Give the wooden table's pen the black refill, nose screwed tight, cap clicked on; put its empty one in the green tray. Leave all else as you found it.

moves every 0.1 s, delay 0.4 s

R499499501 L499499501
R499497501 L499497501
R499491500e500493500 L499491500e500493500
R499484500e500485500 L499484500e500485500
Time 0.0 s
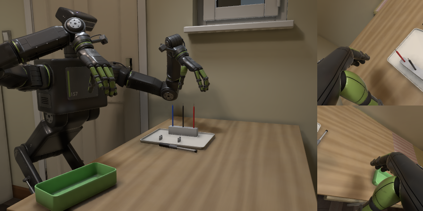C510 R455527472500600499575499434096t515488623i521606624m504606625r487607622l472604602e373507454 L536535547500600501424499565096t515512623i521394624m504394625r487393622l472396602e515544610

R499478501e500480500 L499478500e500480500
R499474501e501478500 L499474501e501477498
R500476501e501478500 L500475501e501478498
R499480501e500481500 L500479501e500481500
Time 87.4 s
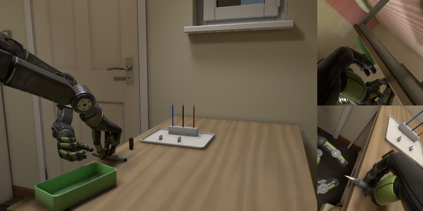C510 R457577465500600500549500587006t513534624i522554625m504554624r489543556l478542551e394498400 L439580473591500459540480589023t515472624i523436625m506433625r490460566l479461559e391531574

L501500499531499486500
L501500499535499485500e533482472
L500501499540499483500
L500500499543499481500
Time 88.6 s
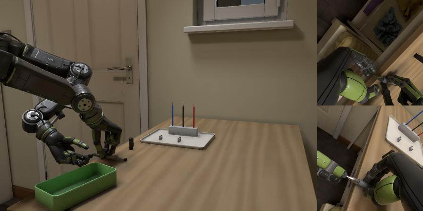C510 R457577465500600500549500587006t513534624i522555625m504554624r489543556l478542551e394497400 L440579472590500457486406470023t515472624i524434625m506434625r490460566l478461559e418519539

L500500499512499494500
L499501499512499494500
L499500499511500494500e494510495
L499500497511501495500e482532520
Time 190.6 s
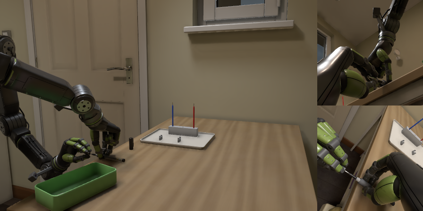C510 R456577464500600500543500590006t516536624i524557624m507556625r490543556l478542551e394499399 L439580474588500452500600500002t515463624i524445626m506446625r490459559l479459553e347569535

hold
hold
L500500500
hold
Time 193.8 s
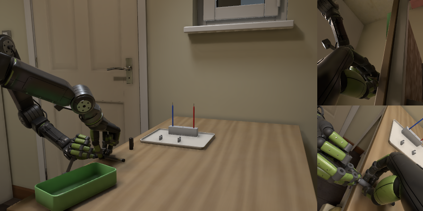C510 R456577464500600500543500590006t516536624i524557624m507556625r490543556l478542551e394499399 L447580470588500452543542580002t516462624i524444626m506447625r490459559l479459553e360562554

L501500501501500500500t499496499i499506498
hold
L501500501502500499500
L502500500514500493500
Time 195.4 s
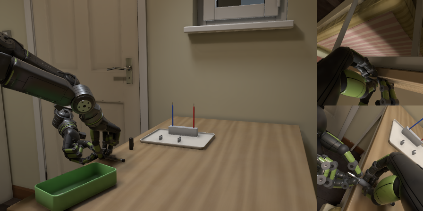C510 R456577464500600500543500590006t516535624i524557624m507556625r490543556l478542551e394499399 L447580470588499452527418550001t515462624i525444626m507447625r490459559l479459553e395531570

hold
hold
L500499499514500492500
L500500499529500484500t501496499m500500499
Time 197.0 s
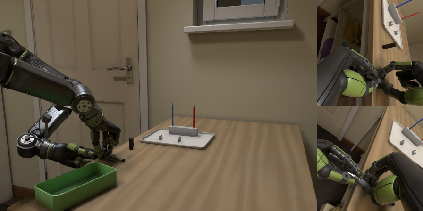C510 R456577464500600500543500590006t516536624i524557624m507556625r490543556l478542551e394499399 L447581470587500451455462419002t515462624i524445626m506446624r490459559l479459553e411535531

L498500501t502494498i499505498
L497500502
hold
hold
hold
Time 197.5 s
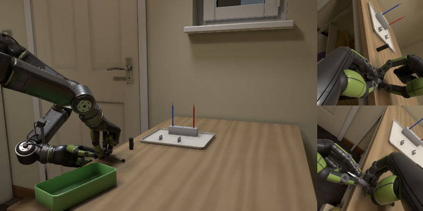C510 R456577464500600500543500590006t516535624i524557624m507556625r490543556l478542551e394499399 L447581470588500452454474415002t515463624i524445626m506447624r490459559l479459553e411536527

Lt501497499i499502499m500501500
Lt499500500i500501500m500499500
Lt500502500i500498500m500498500
Lt500504500i500496500m500495500
Lt500508500i501488500m500491500r500500502l500501501
Li500491500m500491501r500501504l500501504
Lt500503500i499495500m500495501r500501504l500501504
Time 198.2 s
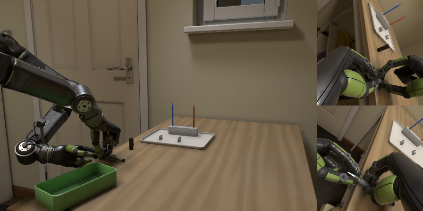C510 R456577464500600500543500590006t516536624i524557624m507556625r490543556l478542551e394499399 L447581471588500452454474415004t515464624i524445626m506446625r490459559l479459553e411536527

Lr500501505l500501504
Lr500500502
Lr500500502l500500502
Lr500500501
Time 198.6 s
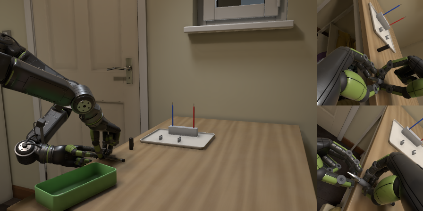C510 R456577464500600500543500590006t516536624i524557624m507556625r490543556l478542551e394499399 L446581471588500452454474415021t515471625i525435626m507436625r491459561l479460556e411536527

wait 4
L499499499
hold
hold
hold
L501499501482500510500t500502500i500498500m500498500
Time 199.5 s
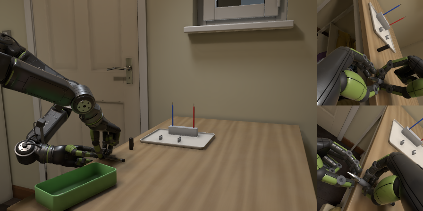C510 R456577464500600500543500590006t516536624i524557624m507556625r490543556l478542551e394499399 L446581471588500452454474415020t515471624i524435626m507436626r491460565l478460559e411536527

L502499501463501520500
L501498502457501523500
L500498501457501524500
L500498501456501524500e494487543
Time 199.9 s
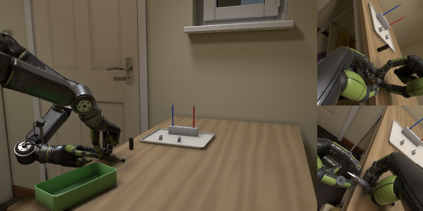C510 R456577464500600500543499590006t516536624i524557624m507556625r490543556l478542551e394499399 L446581471588500452456462419021t515471624i524435626m507436626r491460565l478460559e411536529

L499499501457501523500
L499499501457501523500
L499500501456501524500
L499500501456502524500
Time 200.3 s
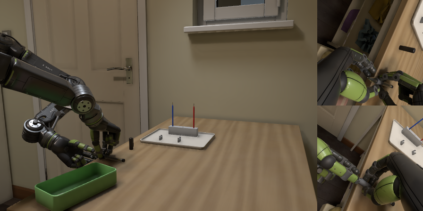C510 R456577464500600500543500590006t516536624i524557624m507556625r490543556l478542551e394499399 L447581471588500453476413456024t515472624i524434626m507434626r491460565l478460559e410533543

L499500501458502523500
L500500501463501519500
L500500501469501516500
L500501501472501515500
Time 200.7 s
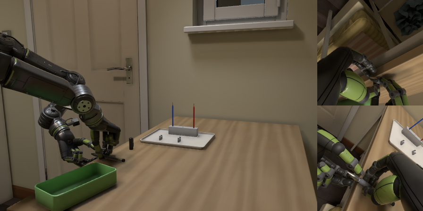C510 R456577464500600500543500590006t516536624i524557624m507556625r490543556l478542551e394499399 L446580471588500453511403521024t515473624i524434626m507434626r491460565l478460559e404529561

L501502500473501515500
L501503501474501514500
L500502502474500514500
L500502502470499516500
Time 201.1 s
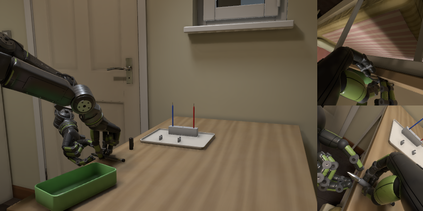C510 R456577464500600500543500590006t516536624i524557624m507556625r490543556l478542551e394499399 L446580471588500453535434566024t515473624i524434626m507434626r491460565l478460559e392532572

L500502500463499519500
L500502499457500522500
L500501499456500523500
L500500498456499523500
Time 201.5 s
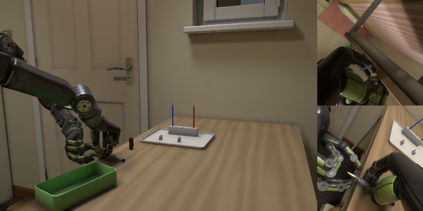C510 R456577465500600500543500590006t516536624i524557624m507556625r490543556l478542551e394499399 L446581471587501452547475585024t515473624i524434626m507434626r491460565l478460559e374547571

L500500497456499523500
L500500497457500523500
L500499497457500523500
L500499497456499523500
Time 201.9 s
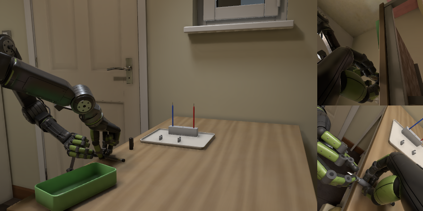C510 R456577465500600500543500590006t516536624i524557624m507556625r490543556l478542551e394499399 L445581471588501452540554574024t515473624i524434626m507434626r491460565l478460559e359562553

L500500497456499523500
L500500497457500523500e488506468
L500499497457500523500
L500499497457500523500
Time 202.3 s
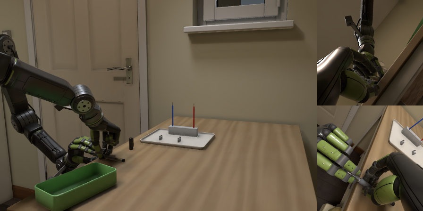C510 R456577465500600500543500590006t516536624i524557624m507556625r490543556l478542551e394499399 L445581471587501451516594530024t515473624i524434626m507434626r491460565l478460559e356566541

L500499498457500523500
L501498499456500523500e483500486
L501498498457500523500e491500498
L501498498457500523500e494499503
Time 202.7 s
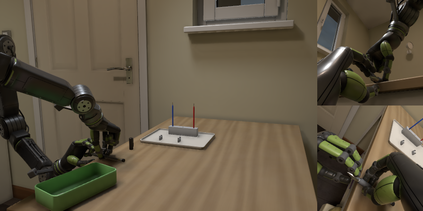C510 R456577464500600500543500590006t516536624i524557624m507556625r490543556l478542551e394499399 L445581471588500452481592466024t515473624i524434626m507434626r491460565l478460559e350569527

L501499499457500524500e497500507
L502499499457500524500e504500513
L502499499456501523500t500498500i500502500m500502500e513500518
L503499499456501523500t500496499i500503499m500502499e521499524
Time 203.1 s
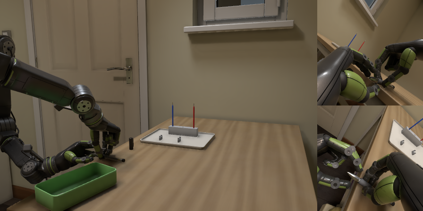C510 R456577464500600500543499590006t516536624i524557624m507556625r490543556l478542551e394499399 L445580470588499452455531417024t515473624i524434626m507434626r491460565l478460559e342569521

L502500498457501524500t500493499i500504499m500504499r499499498l501500498e528497529
L502500498457501524500t500497499i500502499m500502499r499500500l501500500e523496525
L502501499457501524500t500496499i500502499m500502499r500500498l500500498
L502500500468501518500t500503501i500498501m500499501r500500502l500501501
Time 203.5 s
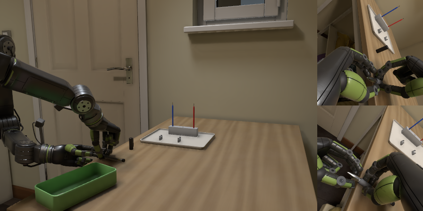C510 R456577464501600500543499590006t516536624i524557624m507556625r490543556l478542551e394499399 L446580470588498452456458421021t515471624i524435625m507435625r491460565l478460559e347569528

L501499500486500508500t500499500i500500501m500501500r500500501
Lt500498500i500501500r500499498l500500498
Lt500502500i500501500m500499500r500500501l500500501
hold
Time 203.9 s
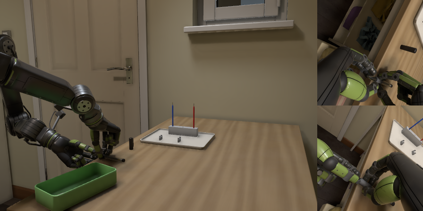C510 R456577464500600500543499590006t516536624i524557624m507556625r490543556l478542551e394499399 L446580469588499452477412458014t515466623i524438624m507438624r490460564l479460558e353568535

Lr500500502
hold
L501501500
hold
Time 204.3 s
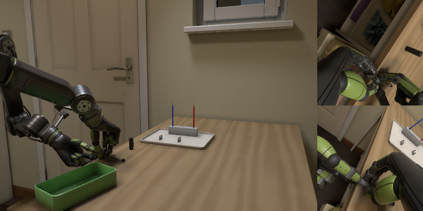C510 R456577464500600500543499590006t516536624i524557624m507556625r490543556l478542551e394499399 L447580469588500453480409463015t515467624i524438625m507438625r490460565l478461558e352568536

hold
Li500501500m500501500
L500500500t500496500i500505500m500505500
hold
Li500505500m500505500
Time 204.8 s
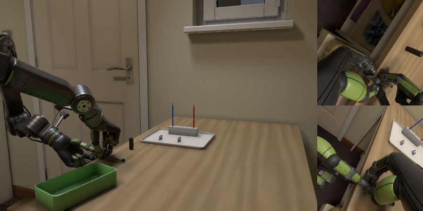C510 R456577464500600500543499590006t516536624i524557624m507556625r490543556l478542551e394499399 L447580469588500453480409463018t515470624i524437625m507436625r490459566l478461560e352568536

Lt500497500i500505500m500505500
Lt500497500i500505500m500505500
Li500501500m500505500
Lt500497501m499500500
Lt500499500
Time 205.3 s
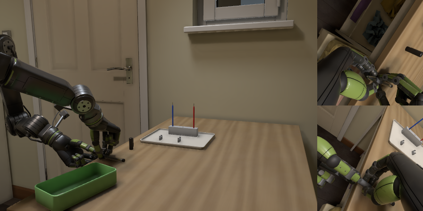C510 R456577464500600500543499590006t516536624i524557624m507556625r490543556l478542551e394499399 L447580469588500453480409463009t515466624i524442626m507442625r490459566l478461560e352568536

Lt500497499i499505499m500503499l501500499
Lt500495498i499507498m500506498r500500497l501500497
Lt500497499i499506499m500504499
Lt500496499m500504499r500500497
Lr500500497l500499498
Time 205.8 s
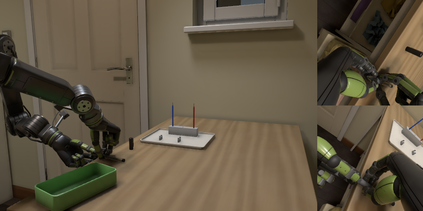C510 R456577464500600500543499590006t516536624i524557624m507556625r490543556l478542551e394499399 L447580469588500453480409463005t515463624i524444626m506444626r490459566l479461560e352568536

hold
Lr500499498l500499498
hold
hold
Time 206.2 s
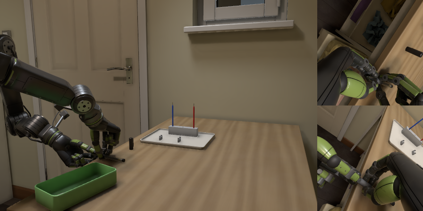C510 R456577464500600500543499590006t516536624i524557624m507556625r490543556l478542551e394499399 L447581469588500453480409463003t515463624i524446626m506446626r490460563l479461557e352568536

L500498499
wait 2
L501498500503501498500
L501499499517500491500e504500497
L500500499533500483500
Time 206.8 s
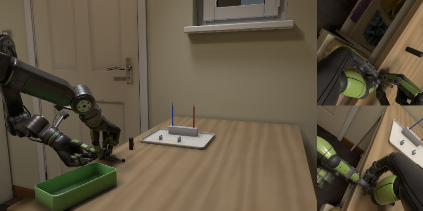C510 R456577464500600500543499590006t516536624i524557624m507556625r490543556l478542551e394499399 L447580469588500453480409463002t515463624i524446626m507446626r490459560l479460555e352568536

L500499499540500479500
L500499499541500477500t500495499i499505498m499505498r500500499l500499499
L500500498542499477500t500494498r500499498e513500495
L500500498542499478500i499505498m500505497l500499498
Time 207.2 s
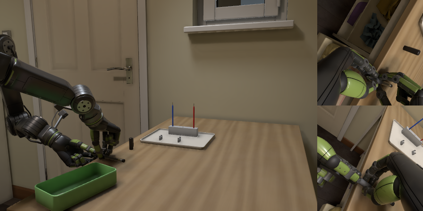C510 R456577465500600500543500590006t516536624i524557624m507556625r490543556l478542551e394499399 L447580469588500452475415453002t515463624i524446626m507446626r490459560l479460555e353568535

L500500499541500478500r499499498
L500500499541500478500t500494498i498506498e518496501
L500500499542500477500
L500500499538500479500
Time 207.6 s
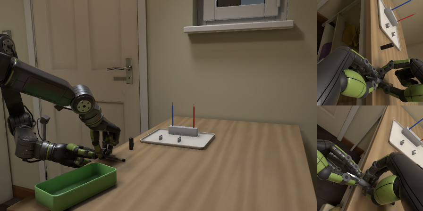C510 R456577464500600500543499590006t516536624i524557624m507556625r490543556l478542551e394499399 L447581469588500452453478414001t515462624i524446626m506447626r490458559l478459554e359568532

L499500499523500487500
L499499499508500495500
hold
hold
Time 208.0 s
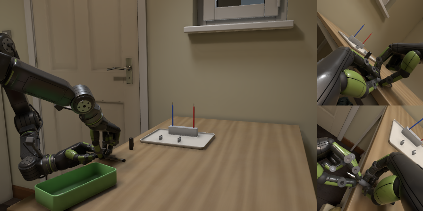C510 R456577464500600500543500590006t516536624i524557624m507556625r490543556l478542551e394499399 L447581469588500452456540420000t516462624i524446626m506447625r490458558l478459552e364567533

L500499499517500491500
L500499499535500482500e517494511
L500500500540500479500t500495499i499505498m500503499
L500500500541500478500
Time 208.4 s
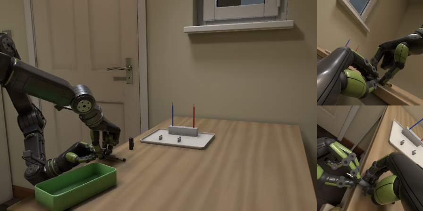C510 R456577464500600500543500590006t516536624i524557624m507557625r490543556l478542551e394499399 L447581469588500452462561430000t516462624i524446626m506447625r489458558l478459552e367566533

L500500500542500478500
L500500500541501478500t499496499i499504499r500500501l501500501e518485526
L500500500541501478500l501501501
L500500500541500478500r500501501
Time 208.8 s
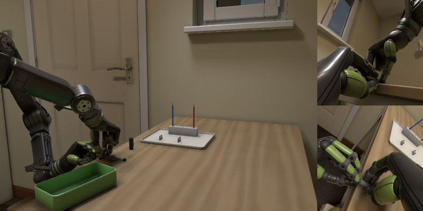C510 R456577464500600500543500590006t515535624i524556624m507557625r490543556l478542551e394499399 L447581469588500452479590462000t516462624i524447626m506448625r489458558l478459552e372564537

L500500500541500478500
L500500500538501479500
L500500500524501487500t500495498e509485518
R498510499
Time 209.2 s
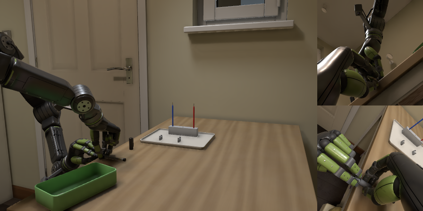C510 R456577464500600500543500590006t515535624i524556624m507557625r490543556l478542551e394499399 L447581470588500452516594531000t516463624i524447626m506448625r490458559l479459553e380556551

hold
Lt500494498i498505498
L500500500502500499500m500504498r500499499
L500500500517500491500l500499499
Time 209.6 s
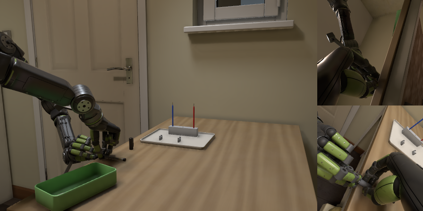C510 R456577465500600500543500590006t515535624i524556624m507557625r490543556l478542551e394499399 L447581470588500452536565566000t516463624i524447626m506448625r490459559l479460553e383550559

L500500500533500482500
L500500500540500478500r500500499
L500499501542500478500
L501499501541499478500
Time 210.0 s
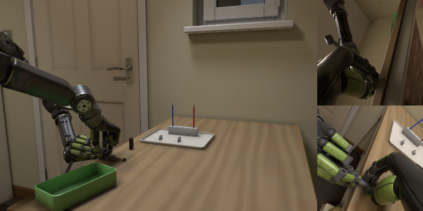C510 R456577465500600500543500590006t515535624i524556624m507557625r490543556l478542551e394499399 L447581470588500452540555574000t516462624i524447626m506448625r490458559l479459553e384548562

L501499500541499478500
L500499500542500478500
L500500501541500479500
L501500501541499478500e486520486
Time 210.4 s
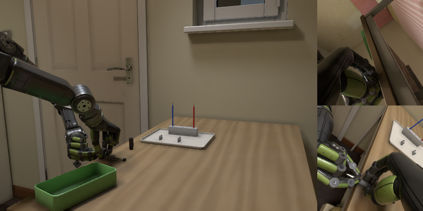C510 R456577465500600500543500590006t515535624i524556624m507557625r490543556l478542551e394499399 L447580470588500452547487587000t517462624i524446626m507449625r490458558l478459552e383541571

L502499502539499480500
L502499502524498488500
L502499502508499496500
hold
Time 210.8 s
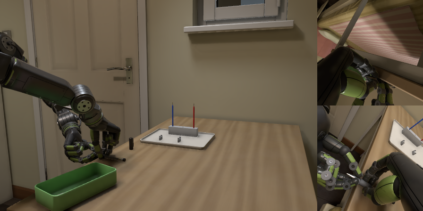C510 R456577465500600500543500590006t515535624i524556624m507556625r490543556l478542551e394499399 L447580469587499451532425559000t517462624i524446626m506449624r490458558l478459552e377547568

L501500501500499500500
hold
hold
L501500500517500491500e501506490
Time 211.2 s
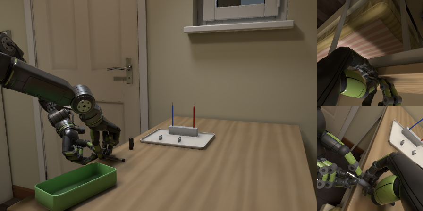C510 R456577465500600500543499590006t515535624i524557624m507556625r490543556l478542551e394499399 L447580470588500452522411541000t517462624i524446626m506449625r490458558l478459552e377550566

L501500500534500482500
L501499500540499479500
L501499500541498478500
L501499500541498478500
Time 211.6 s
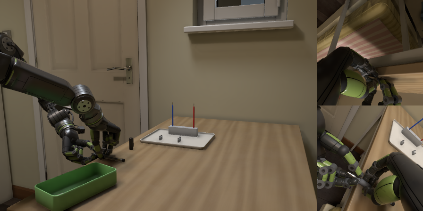C510 R456577465500600500543500590006t515535624i524557624m507556625r490543556l478542551e394499399 L447580470588500452520409537000t517462624i524446626m506449624r490458558l478459552e377550565

L501499500542499478500e505510471
L500499500542499478500
L499498500541499477500
L499499500540499477500
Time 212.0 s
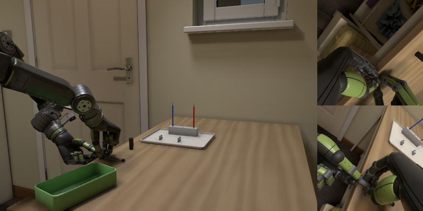C510 R456577465500600500543499590006t516535624i524557624m507556625r490543556l478542551e394499399 L447580469588500452488403478000t517462624i524446626m506450624r490458558l478459552e379554555

L500498499537499479500
L499498499523499487500
hold
L499497500501500499500
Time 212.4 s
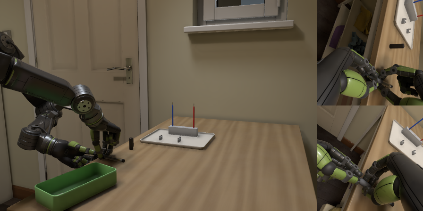C510 R456577465500600500543499590006t516535624i524557624m507556625r490543556l478542551e394499399 L447581469588500452458452423000t517462624i524446626m506450624r490458558l478459552e383558542

hold
hold
L499498500499500500500t499496499i499505499m500501500
Lt500499500i500502500
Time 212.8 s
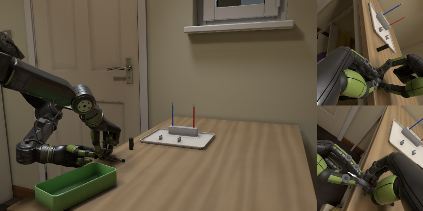C510 R456577465500600500543500590006t516535624i524557624m507556625r490543556l478542551e394499399 L447581469588500452454474415000t517462624i524446626m506450624r490458558l478459552e384558539

Lt500501500i500499500m500499500
L500498500t500503500i500495500m500497500
Lt500505500i500495500m500494500
Lt499509500i499490498m500486500r500500502l500502502
Lt498506501m501484501l500501504
Lt498503500i499496499m501485501r500502506
